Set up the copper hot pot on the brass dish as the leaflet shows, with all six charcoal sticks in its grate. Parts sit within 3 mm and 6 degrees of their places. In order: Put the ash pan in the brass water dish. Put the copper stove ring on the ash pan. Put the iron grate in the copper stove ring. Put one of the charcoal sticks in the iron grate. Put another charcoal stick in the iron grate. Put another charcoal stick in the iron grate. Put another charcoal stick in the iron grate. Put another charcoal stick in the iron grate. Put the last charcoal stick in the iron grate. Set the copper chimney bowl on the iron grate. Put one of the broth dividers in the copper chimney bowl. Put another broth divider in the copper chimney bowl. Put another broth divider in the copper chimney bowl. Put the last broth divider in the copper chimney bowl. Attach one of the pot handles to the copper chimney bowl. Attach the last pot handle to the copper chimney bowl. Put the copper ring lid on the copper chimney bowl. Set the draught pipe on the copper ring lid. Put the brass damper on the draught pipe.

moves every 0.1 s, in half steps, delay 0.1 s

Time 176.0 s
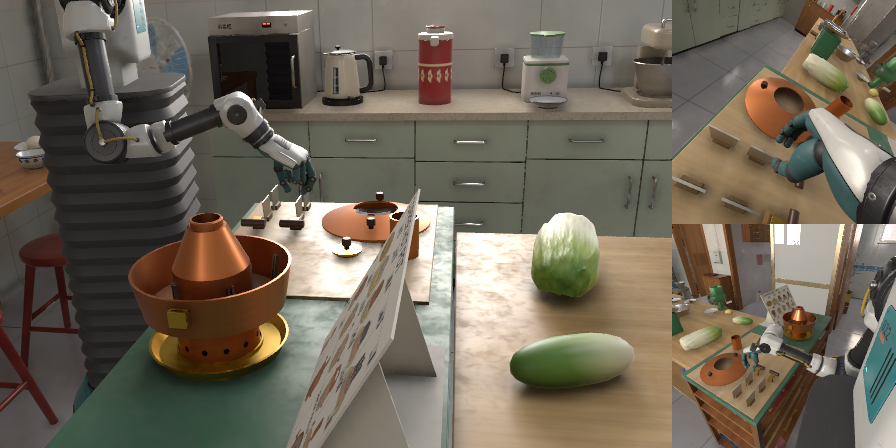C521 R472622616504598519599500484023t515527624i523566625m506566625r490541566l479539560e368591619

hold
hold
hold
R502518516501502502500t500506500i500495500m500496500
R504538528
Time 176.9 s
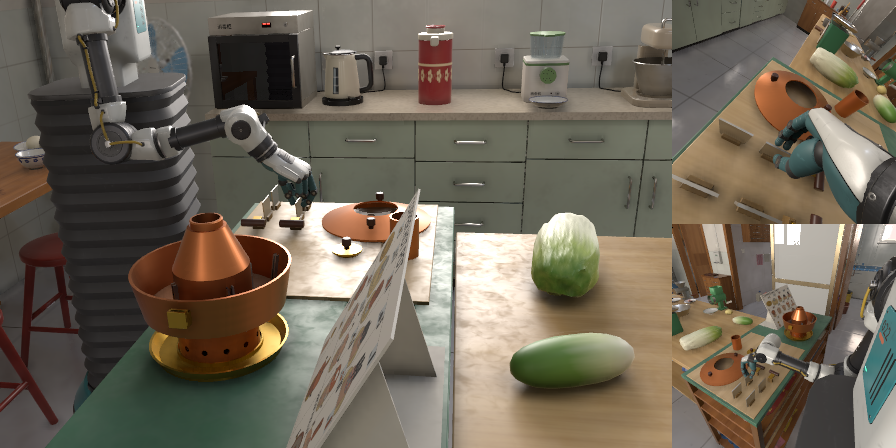C521 R473631621503598519599500484010t515535625i523559626m506561625r490541566l479539560e369593626

Rt500505500i500494500m500496500
Rt500505500i500494500m500496501
Ri500498500m500496501
R501498502t500500499i500499499m500495500
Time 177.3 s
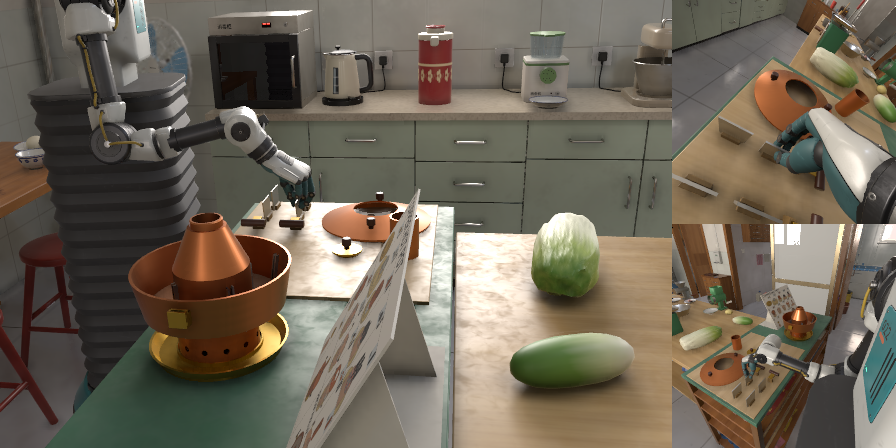C521 R472632620503598519599500483001t515539625i524554627m506556626r490541566l479539560e368593626

Rt500506498i499495498m500498498
Rt501513496i498491497m500497497r500500498l500500498
Rt502519493i498489496m500495496r500500497
R499496502t502520493i497489496m500493497l501500497
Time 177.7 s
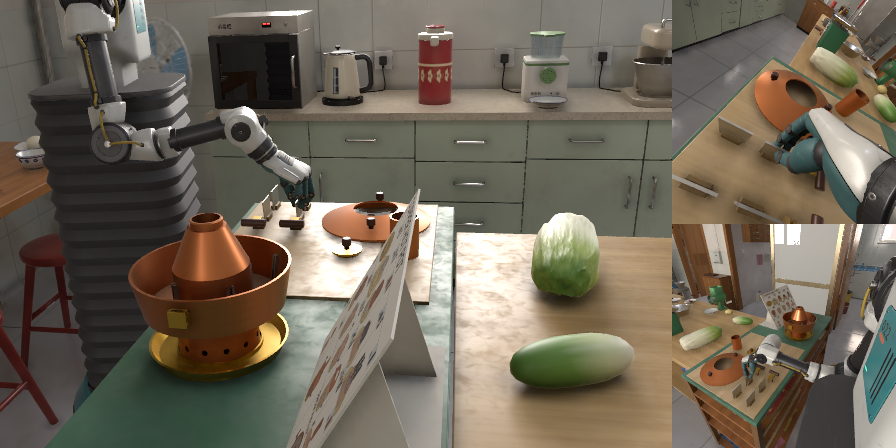C521 R472632620503598519599500483000t515540625i524553626m506554625r490541565l478539559e368593626

R499490502r500500497
R499482502i496488496m499493497r500500497l501501498
R499468498500504500500t502518493l501501498
R498454492500508500500r500500497l500500498
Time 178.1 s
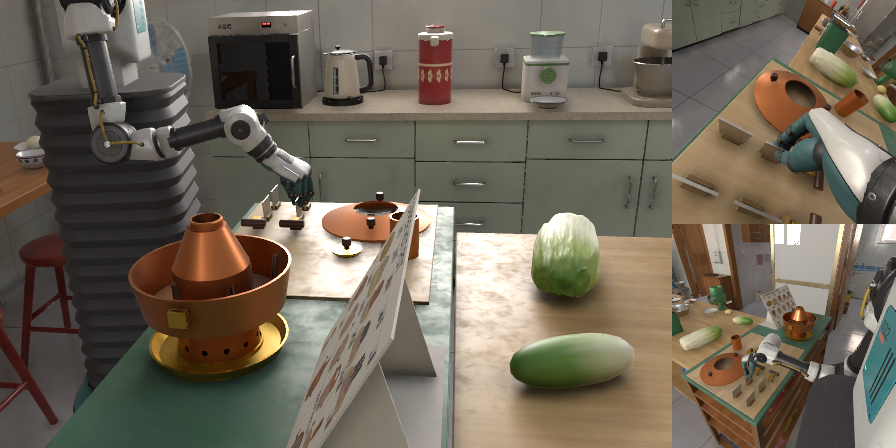C521 R472630620503598519599500483000t515541625i524553627m507554625r490541561l479540556e368593625

R496436478499518498500l500500498
R495422466499528498500
R493416454499538498500i498490496r500501497l500501498
R493412446499542498500
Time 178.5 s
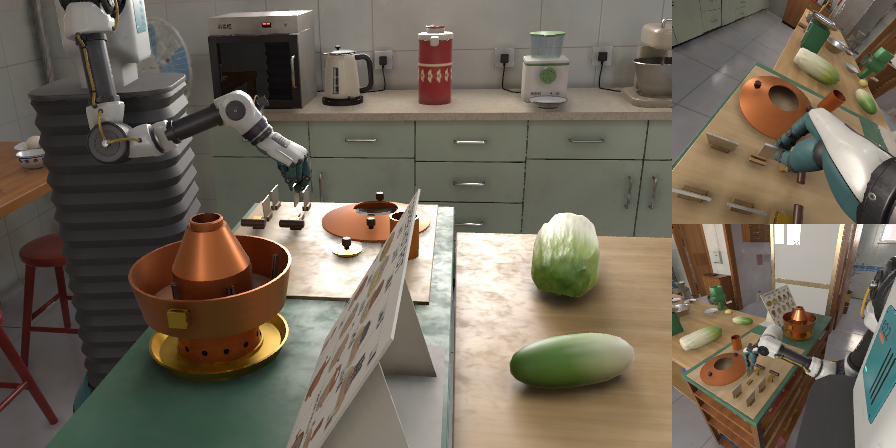C521 R472618616506598518595500470000t514540625i524552626m506554625r490540559l478540554e368592622

R494414441501544498500
R495418437501544498500t504519492r500501499l500501498
R494426435499544498500
R494430433499544498500
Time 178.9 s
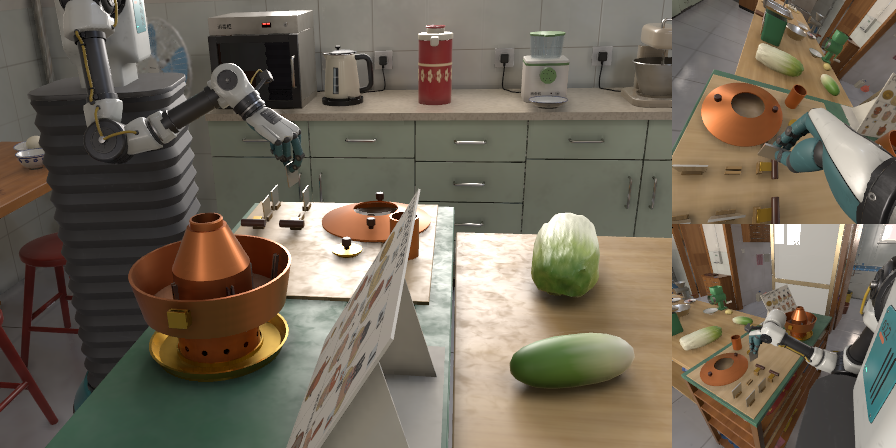C521 R471603604513598516583498444000t514540625i525552626m506555625r490542557l478541551e370589614

R493434431499544498500
R495440429499544498500r500501499
R494444427499544498500
R493450425499544498500
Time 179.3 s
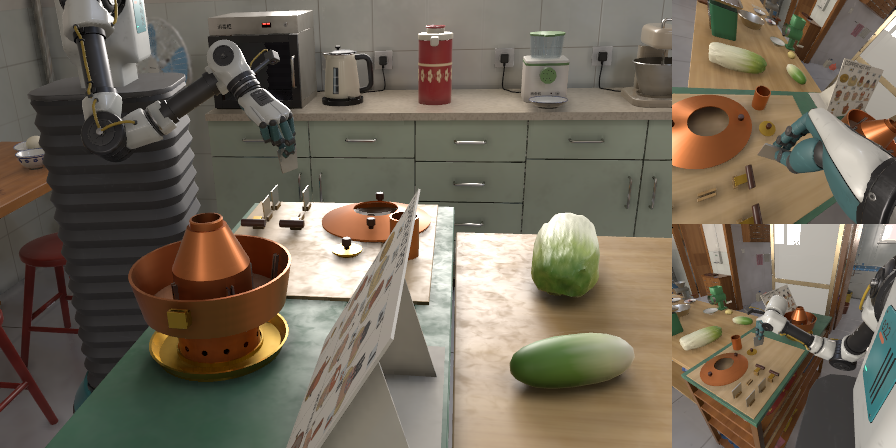C521 R470591590519598512563497423000t515540624i525552626m506555625r490543556l478542551e374584603

R493456423499544498500
R490460422499544498500
R489464424501544496500
R487470423501544496500
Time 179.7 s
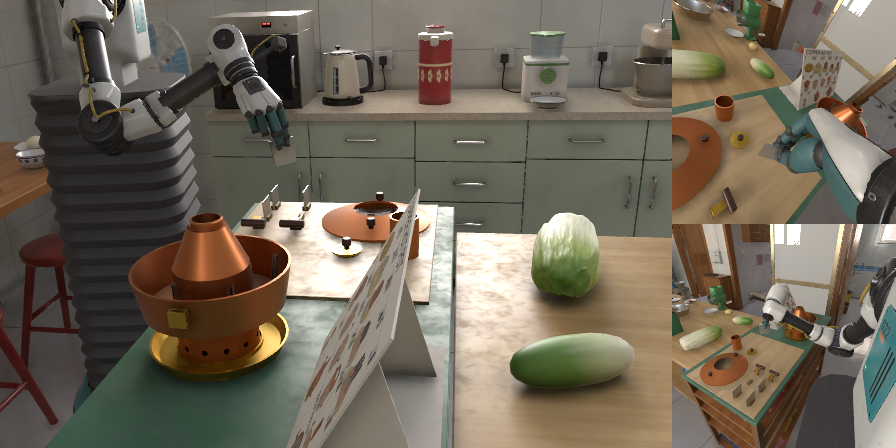C521 R469583575523597506539497408000t515540624i525552626m506555625r490543556l478542550e377577593

R486476421499544498500
R484480419499544498500
R482484420499544498500
R477488419499544498500
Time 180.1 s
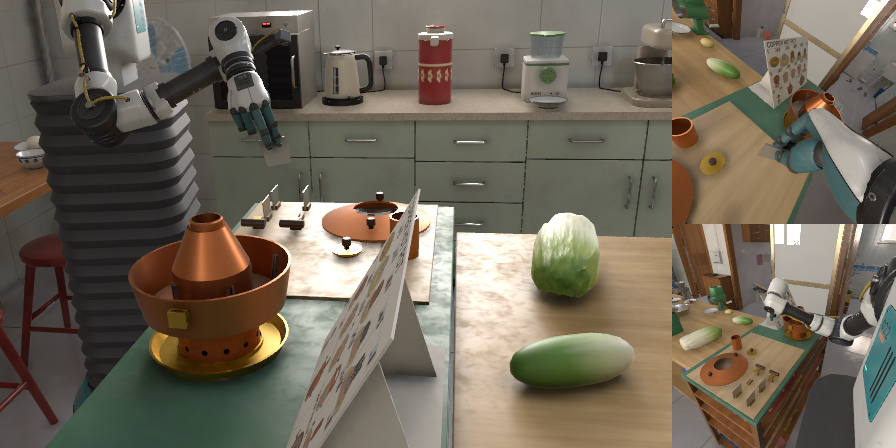C521 R466580559526597500510497401000t515540624i525552626m506555625r490543556l478542550e378570585

R476494422499544498500
R471498421499544498500
R468504422499544498500
R465508420499544496500
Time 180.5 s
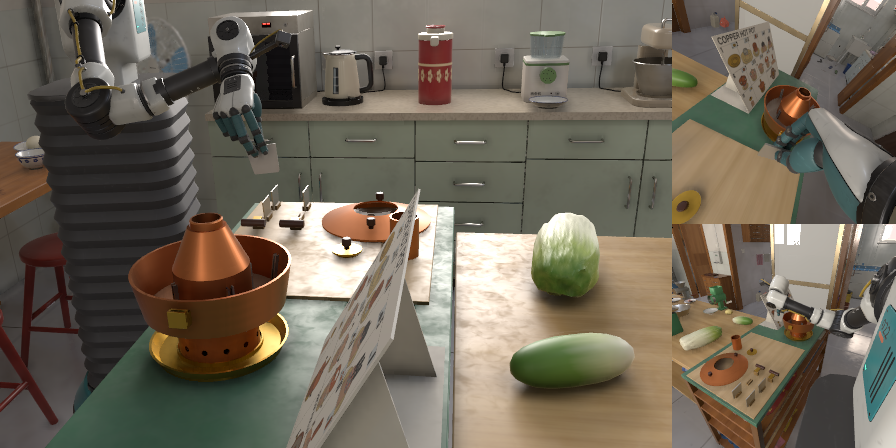C521 R462579543526596492482497402000t515540624i525552626m506555625r490543556l478542550e378564580

R462512423499544496500
R457518427501544498500
R450522427501544498500
R447526430499544498500t505519493
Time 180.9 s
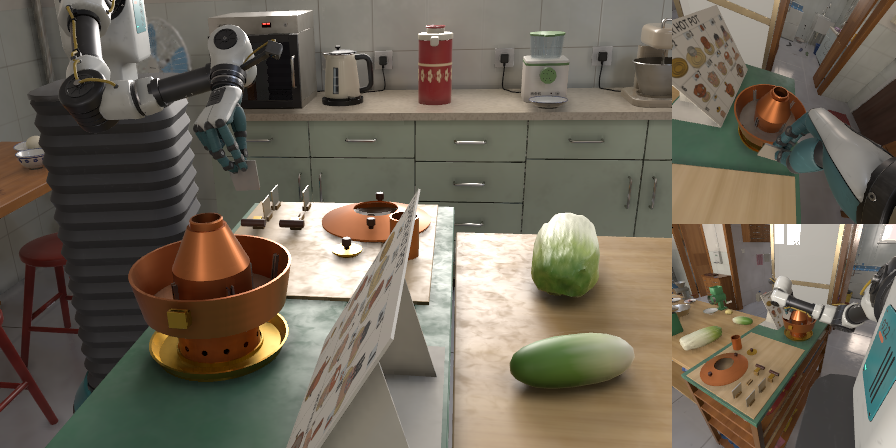C521 R454583528525596486454498411000t515540624i525552626m506555625r490543556l478542550e378559576

R443530429499544498500
R440536434499544498500
R435538437499542498500
R434540444499540498500
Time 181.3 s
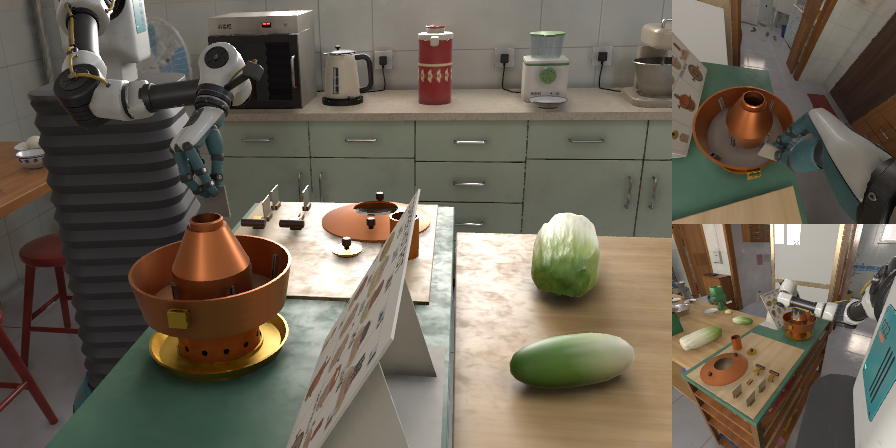C521 R444589514521595479431499428000t515540625i525552626m506555625r490543556l478542550e377556573

R444534457499532498500
R459524472499522498500
R478512488499512498500
hold
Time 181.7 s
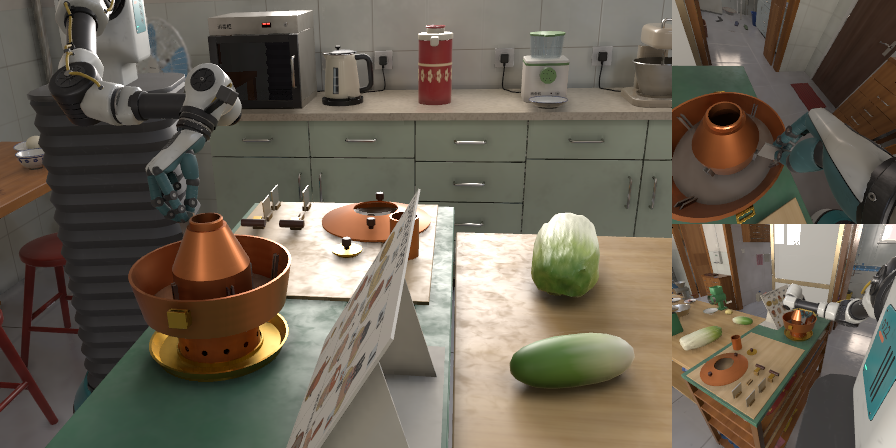C521 R434596505518595475418501443000t515540625i525552626m506555625r490543556l478542550e375555572

hold
hold
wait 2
R499500502498504501500
R499504504499508502500i496489495
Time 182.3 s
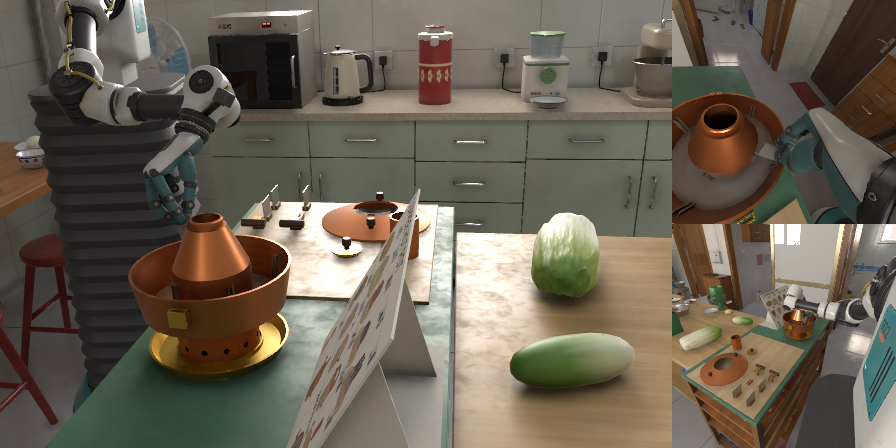C521 R433596505518595475417501444000t515540625i525552626m506555625r490543556l478542550e375555572

R500506506497512503500
R500506506496512501500
R499506504496512501500
R497508505496512501500
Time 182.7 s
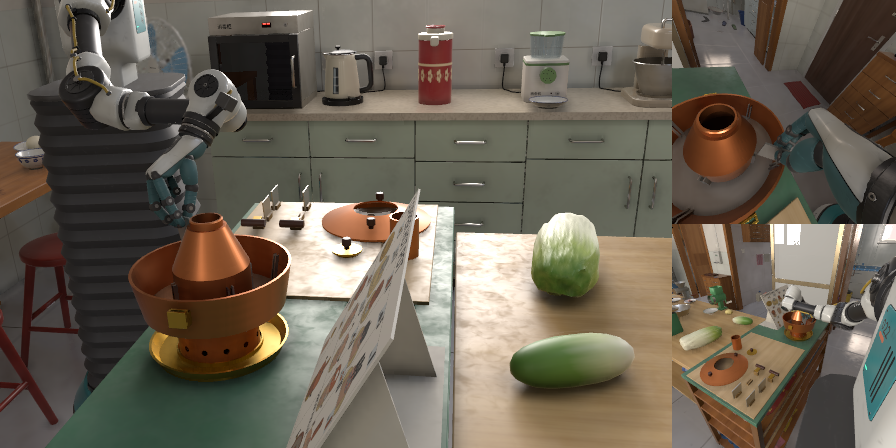C521 R433598505515595472414499449000t515540625i524552626m506555625r490543556l478542550e379558575

R499506504
R499508504498504501500
R499506502498502501500
R499506502498502499500
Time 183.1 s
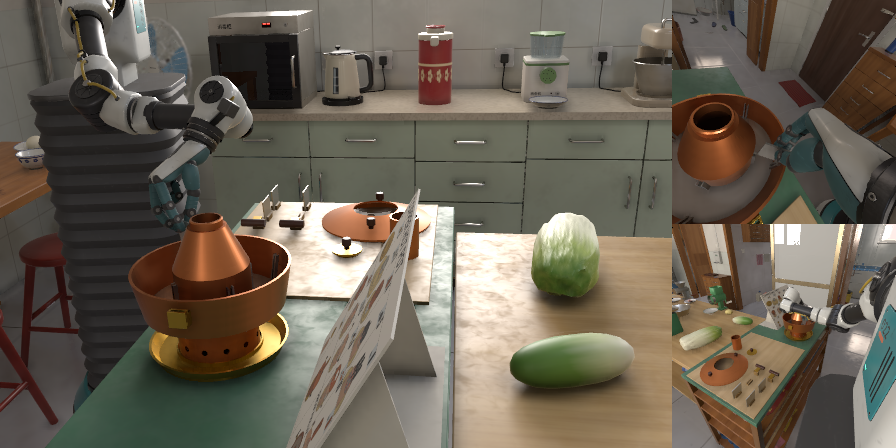C521 R433600505513595470411497454000t515540625i524552626m506555625r490543556l478542550e383560577

R499504502495500497500
R499502504493500496500
R497502505490500494500
R497502505492500494500
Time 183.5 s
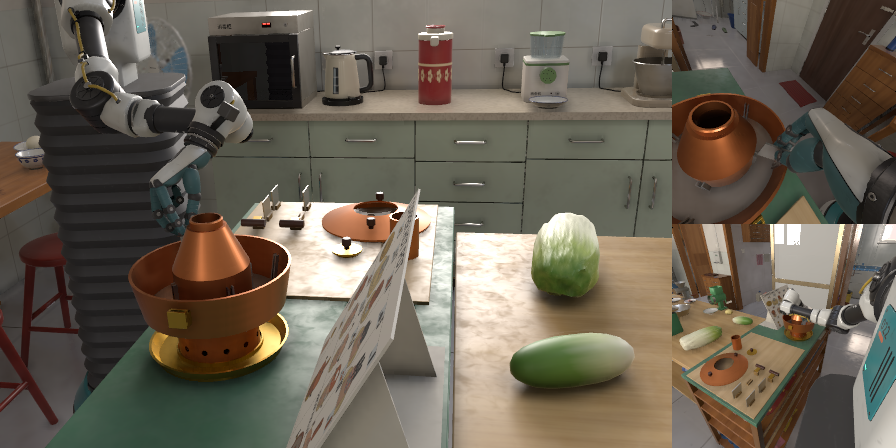C521 R434602505514594467411497454000t515540625i524552626m506555625r490543556l478542550e382561578

R498502501497500497500
R501504498505500503500
R503506495508500506500
R505506496510500506500
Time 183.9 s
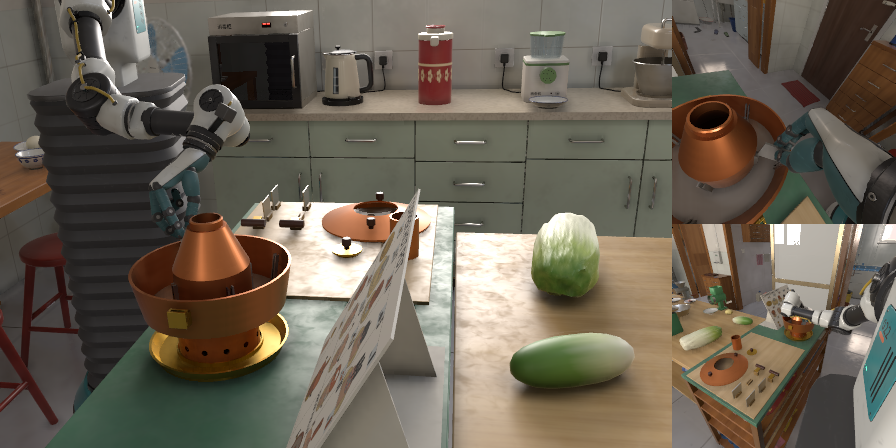C521 R433603505516593465411498455000t515540625i524552626m506555625r490543556l478542550e381561578

R503506497508500506500
R501506498508500506500
R502508499506500507500
R502506499507500504500
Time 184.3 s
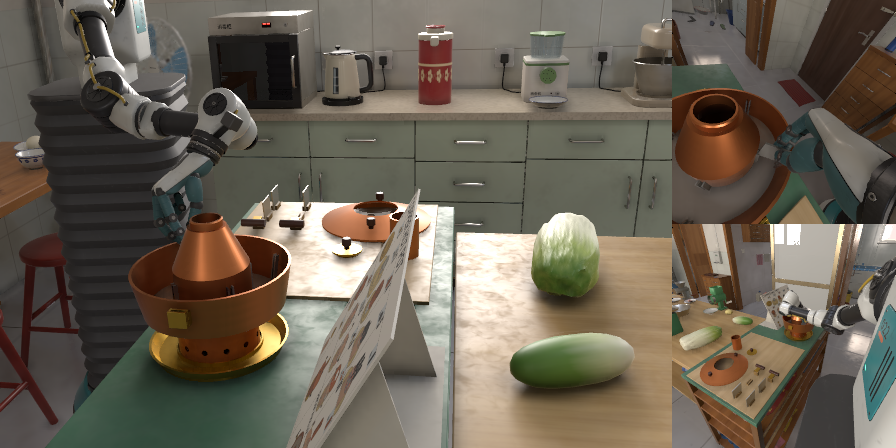C521 R434605504511595471411497454000t515540625i524552626m506555625r490543556l478542550e387561580

R502506499505500505500
R499506498505500505500
R500508500505500505500
R500506500505500503500
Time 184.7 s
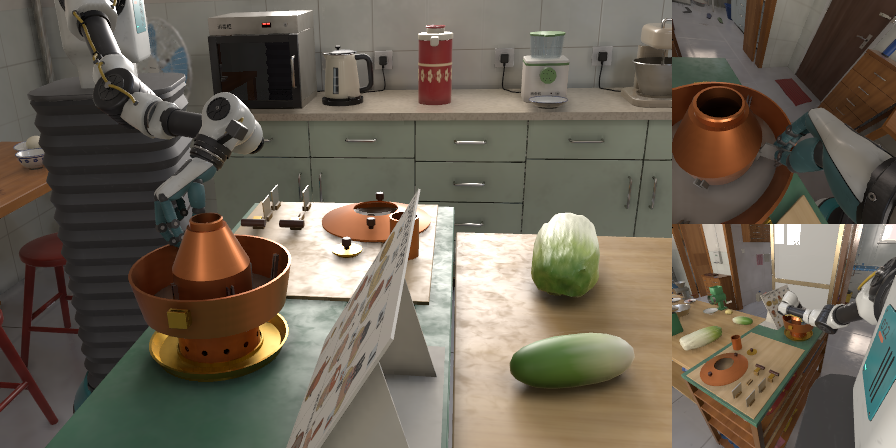C521 R435607503508597475411496454000t515540625i524552626m506555625r490543556l478542550e393560582

R500506500505500503500
R500506500
R499506502502500501500
R497506505
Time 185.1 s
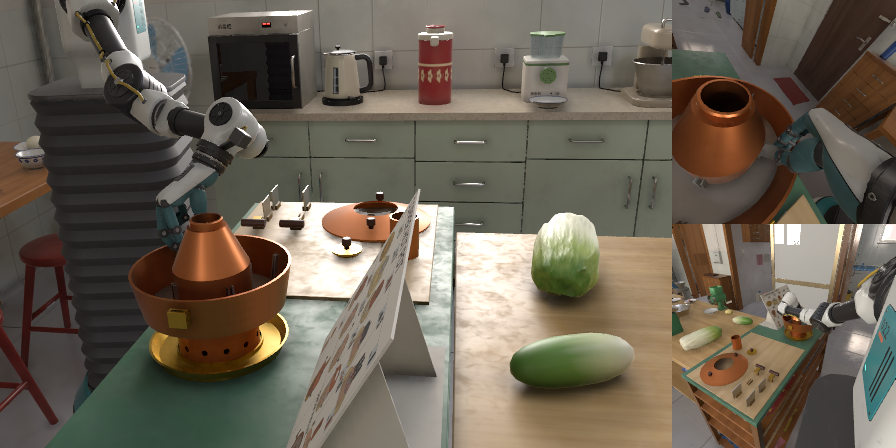C521 R435610503506598479411496454000t515540625i524552626m506555625r490543556l478542550e398558584

R497506503
R497508503500500500500
R497508503
R497506505
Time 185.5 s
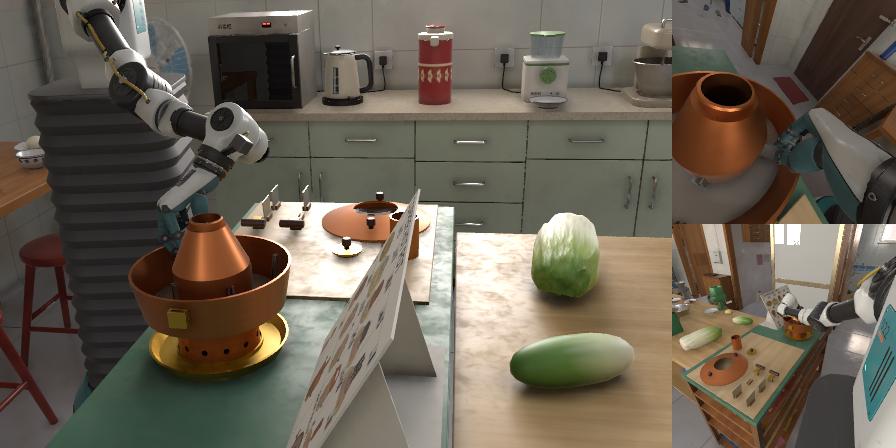C521 R435612503506598479411496454000t515540625i524552626m506555625r490543556l478542550e400557585

R497502505
hold
hold
Rt504515494i498492497m499495497
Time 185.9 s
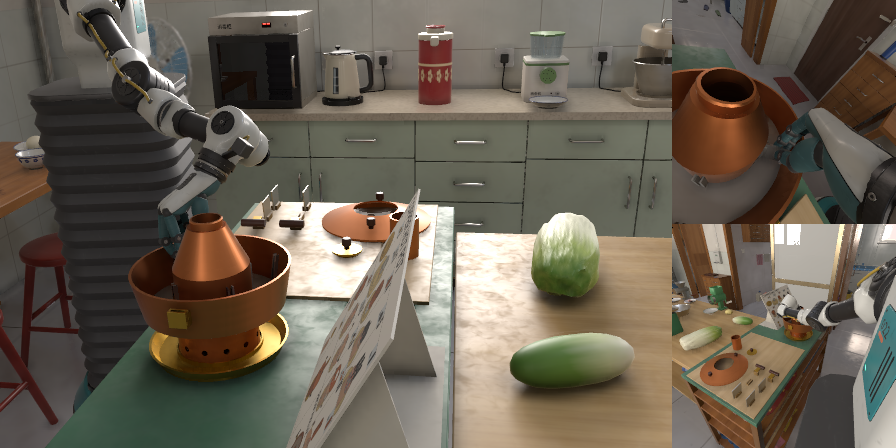C521 R435613503506598479411495454000t515541625i524552626m506554625r490543556l478542550e401557585

R497496505t501505498i499497499m500498499
R497494505t500499500i500501500m500501500
R495490505t500497500i500504500m500503500
R495474505t500495500i500505500m500505500
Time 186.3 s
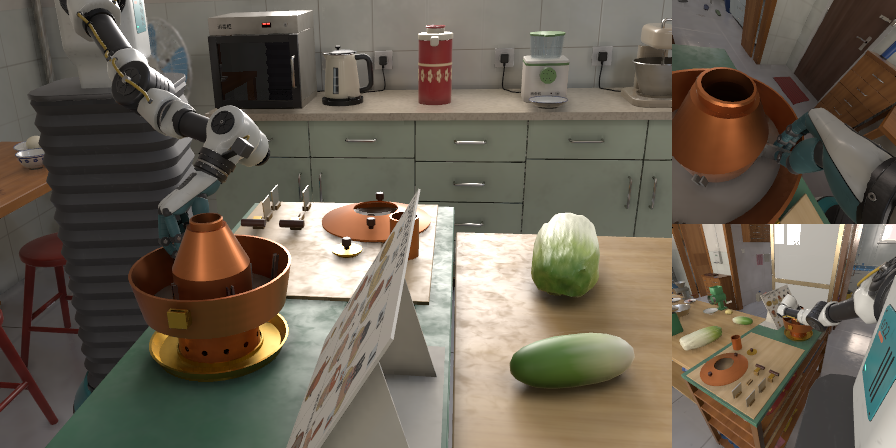C521 R436613503506598479411496454001t515539625i524554626m506556625r490543556l478542550e401557585

R498454507500498500500t500487499i500514499m500513499r500498504l501498504
R508446514500490500500t500489500i500512500m500509500r500499503l500499503
R520448528500478500500t500493500i500507499m500505500r500498507l501498506
R533454545501466502500t500499500i500501500r500499504l500499503
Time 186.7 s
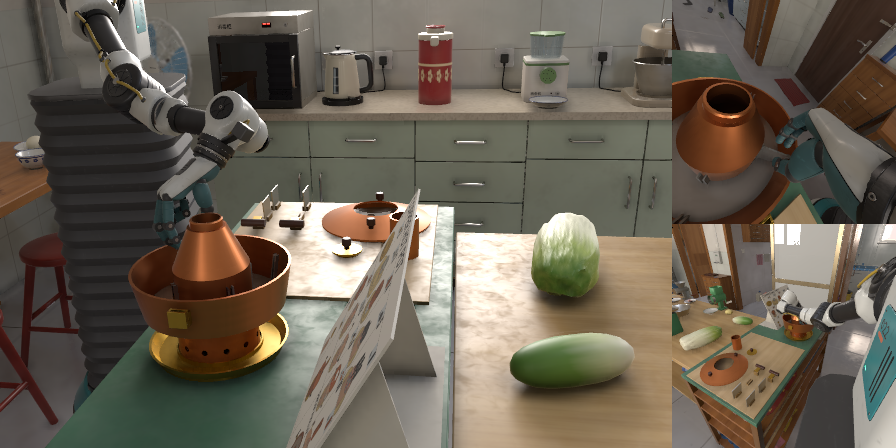C521 R437606504506598480413495451024t515528624i524566626m506567625r490541559l478540553e397558583

R538454554501460502500
R540460560502456501500r500500502l500500502
R536464561502456499500
R534472563502456499500r500500502
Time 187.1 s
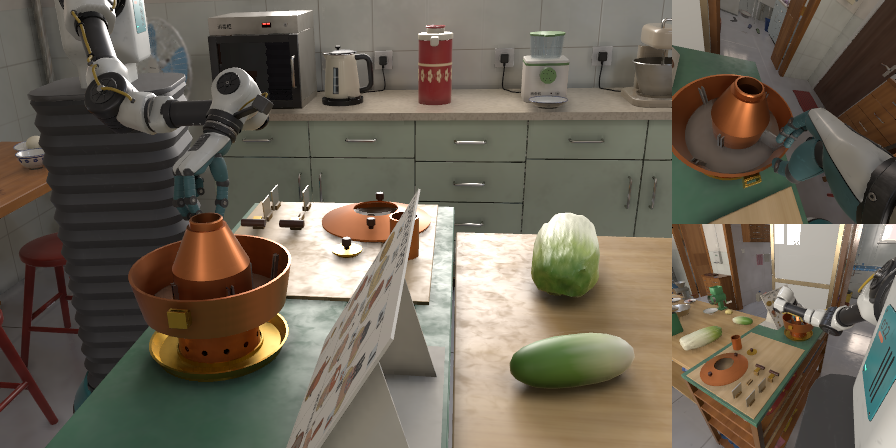C521 R444598514510598482429495430023t515528624i524566626m506566625r490540563l478539557e388562581

R532474564500456500500r500500502l501500502
R529480565501454502500r500500502
R527482567501454502500
R523488568502456501500
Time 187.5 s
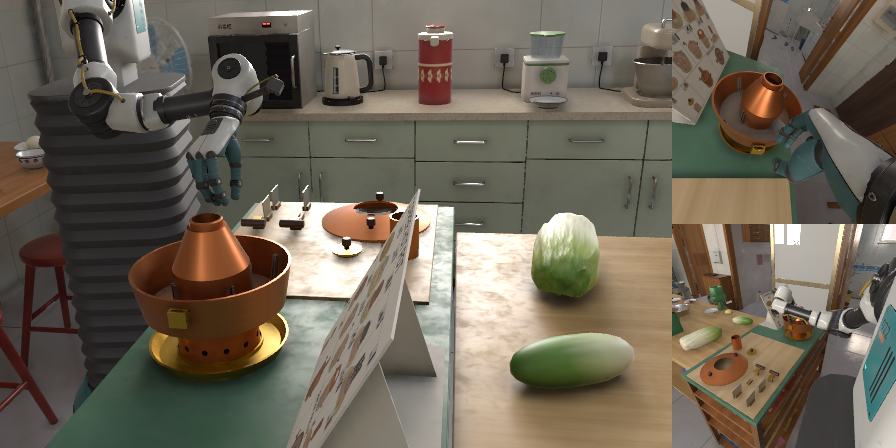C521 R450594526514598486452495412023t515528624i524566626m506566625r490540566l479539559e380564580

R521492569502456499500
R519496569502456499500
R518500572502454501500
R516504572502454501500
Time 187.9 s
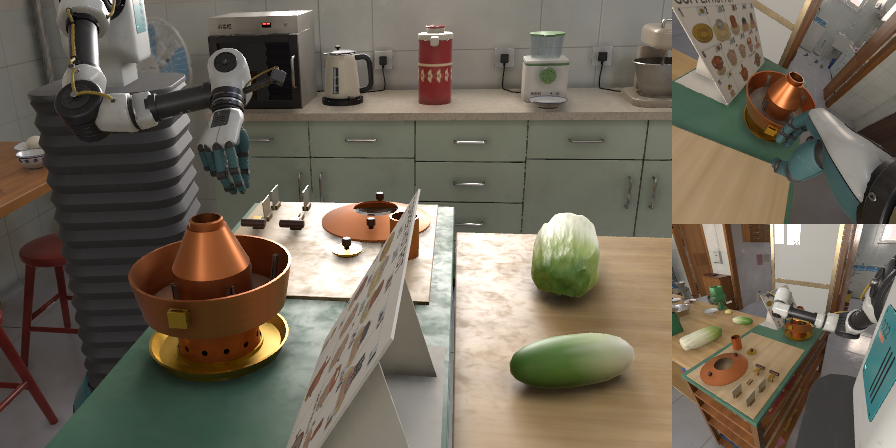C521 R454594539517598492479495402023t515528624i524566626m506566625r490540566l479539559e373565579

R512508573502456501500
R510510574502456499500
R509512576502456499500
R507516577502454499500
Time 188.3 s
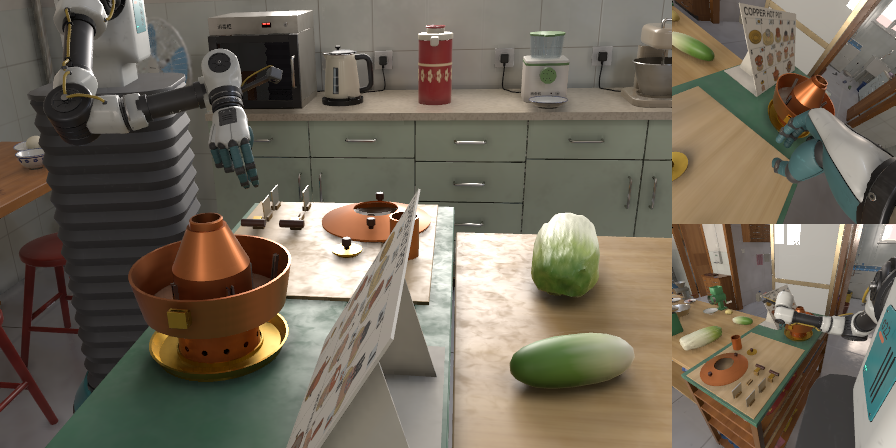C521 R457595553518598498509496400023t515528624i524566626m506566625r490540566l479539559e367566579

R505520577502456501500
R503522578502456501500
R501524579502456501500
R499526579500456500500
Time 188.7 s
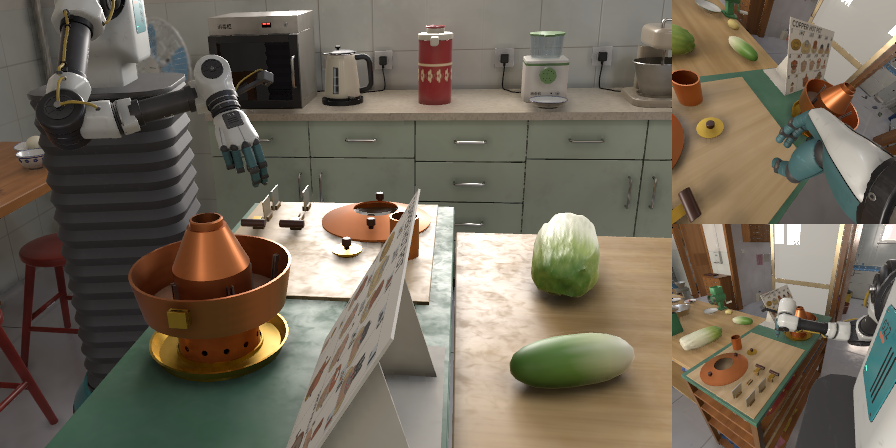C521 R457600567517598504537498407023t515528624i524566626m506566625r490540566l479539559e361569582

R500528581500454500500
R498530582502456499500
R497532580502456501500
R494534581502456501500
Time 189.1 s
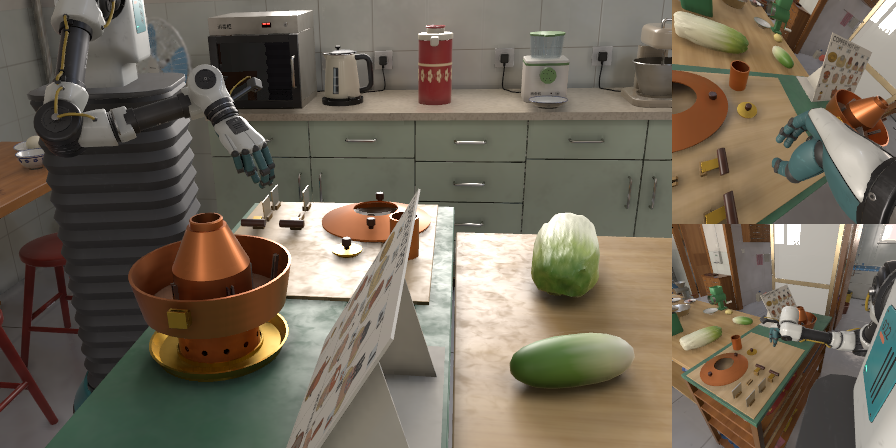C521 R457606582515598509563498422023t515528624i524566626m506566625r490540566l479539559e356575588

R494536583502454499500
R492536581502456499500
R492536581502456499500
R492536581502456499500
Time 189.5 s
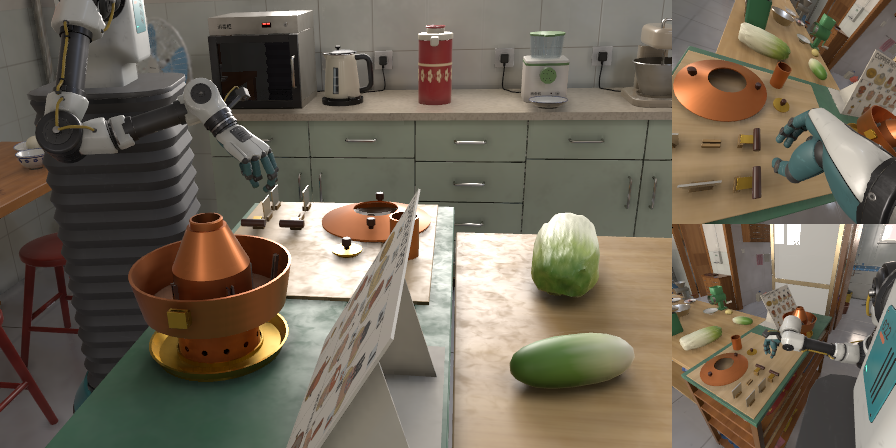C521 R455613597511598514583499444023t515528624i524566626m506566625r490540566l479539559e351582598

R490538584502456501500
R490538582502456501500
R490534576502458499500
R492528560500466500500
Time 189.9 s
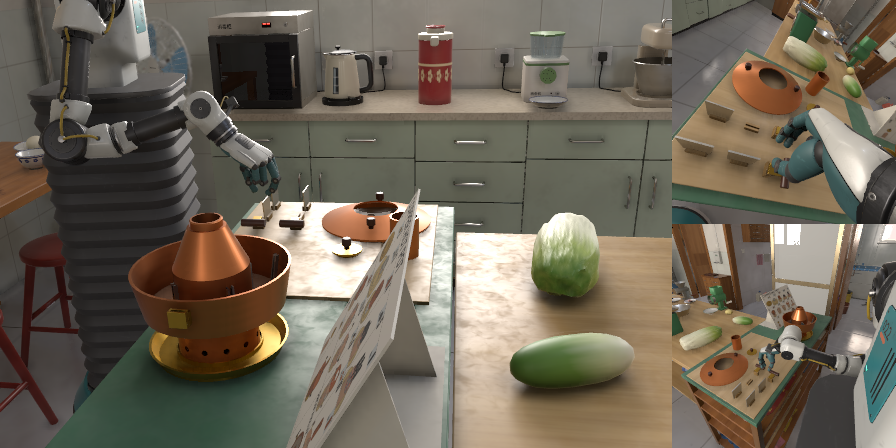C521 R453620613506598518595500469023t515528624i524566626m506566625r490540566l479539559e348588610

R494520545500476500500
R499510525
R499502511502494499500
R501498502
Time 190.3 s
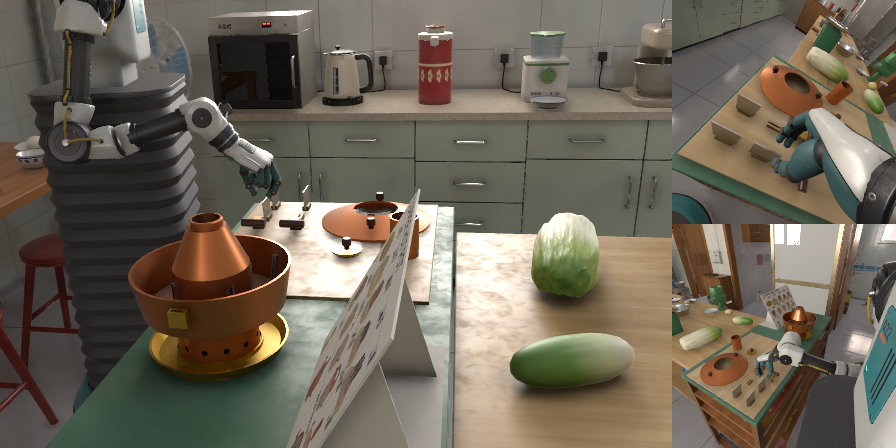C521 R452624620503598518599500483023t515528624i524566626m506566625r490540566l479539559e347590618

hold
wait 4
R502498501
hold
hold
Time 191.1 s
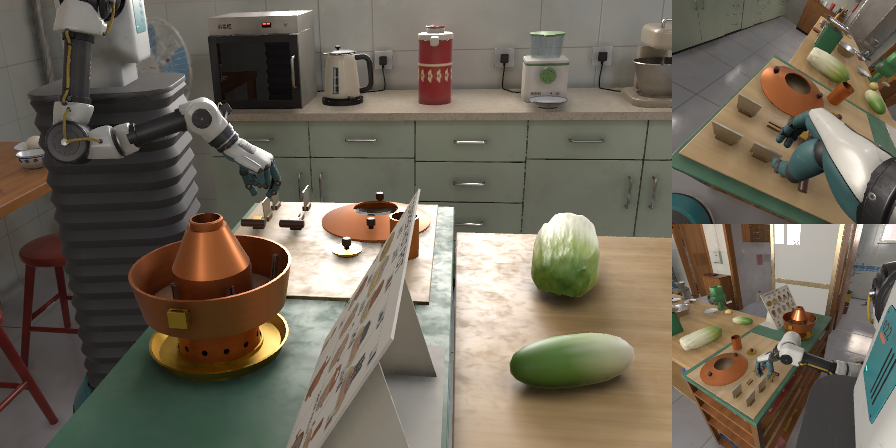C521 R452624620503598519599500484023t515528624i524566626m506566625r490540566l479539559e347590617

hold
R505520517498500501500t500505500i500494500m500496500
R508538529498502501500
R508544529i500494500m500496500
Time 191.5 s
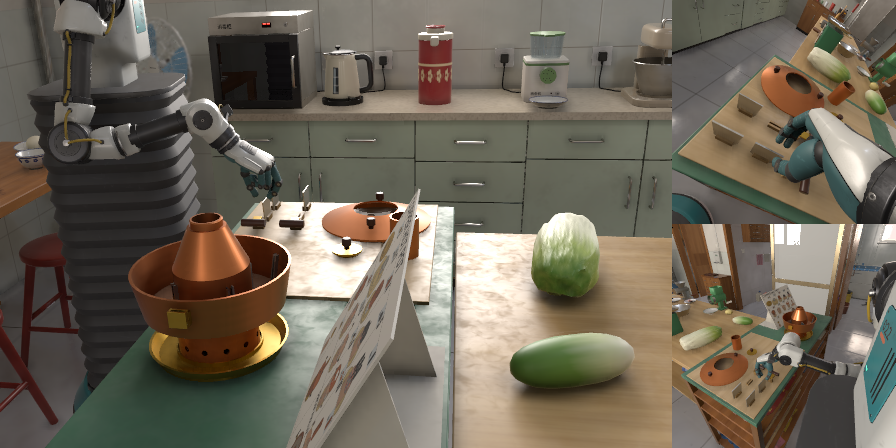C521 R452626621503598519599500484019t515530624i524563626m506564625r490540566l479539559e347590618

R504530515t500504500i500494500m500496500
R501516504t500504500i500494500m500496500
Rt500504500i500494499m500496500
Rt500504500i500494499m500495500
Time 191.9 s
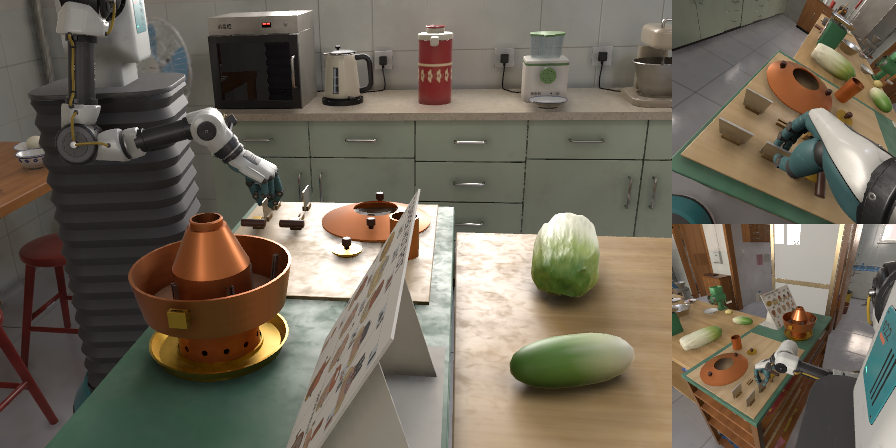C521 R453632624503598518599500483007t515535624i524556626m506559625r490540566l479539559e348592626

Rt500504500i500496500m500496500
Rt500502500i500498500m500495500
Rt500499500i499501500m500495500
Rt500502499i499498499m500500499
